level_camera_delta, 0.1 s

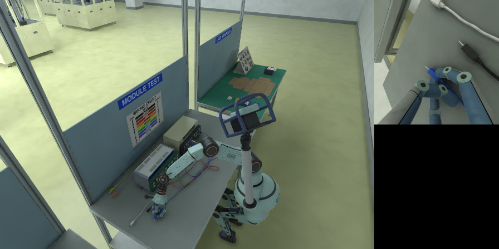R -214 1334 774, -21 80 -56, 30 60 75, 18, tips 0 28 103, 11 0 143, -11 0 144. Base. Camera 1350, -1 61 79, 100 1 0

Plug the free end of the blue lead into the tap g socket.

R503489503500500500486i483499491m517499491 B500500500
